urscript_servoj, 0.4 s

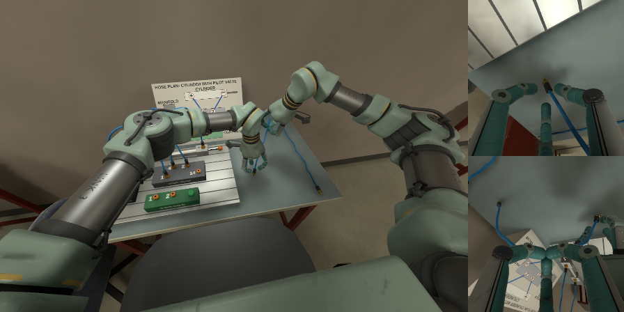R joints 81 50 -71 102 -131 96 77, 579 -241 182, 36 21 -91, -57 82 -3, 4, tips 0 -9 133, 9 3 133, -9 6 134. L joints 88 -10 -101 64 -107 86 53, 486 -166 62, -7 -13 -99, 99 9 -8, 32, tips 0 24 146, 21 -12 146, -21 -12 145. Torso joints 326. Base. Head -10 48. Camera 104 -16 579, 66 -11 -75, -17 -98 0
servoj([1.4146, 0.8751, -1.2413, 1.7843, -2.2829, 1.6693, 1.3396]) # right
rq_move(248) # right
set_thumb([0.000, -0.009, 0.133]) # right
set_index([0.009, 0.003, 0.133]) # right
set_middle([-0.009, 0.006, 0.134]) # right
servoj([1.5296, -0.1827, -1.7711, 1.1123, -1.8600, 1.5088, 0.9264]) # left
rq_move(197) # left
set_thumb([0.000, 0.024, 0.146]) # left
set_index([0.021, -0.012, 0.146]) # left
set_middle([-0.021, -0.012, 0.145]) # left
set_torso([0.326])
set_base([0.000, 0.000, 0.0000])
set_head([-0.1745, 0.8378])

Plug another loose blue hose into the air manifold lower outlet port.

rq_move(255) # right
set_thumb([0.000, -0.005, 0.131]) # right
set_index([0.003, 0.002, 0.129]) # right
set_middle([-0.003, 0.002, 0.129]) # right
servoj([1.4776, -0.2167, -1.7911, 1.0437, -1.8727, 1.4756, 0.9091]) # left
rq_move(192) # left
set_thumb([0.000, 0.025, 0.147]) # left
set_index([0.022, -0.012, 0.147]) # left
set_middle([-0.022, -0.013, 0.146]) # left
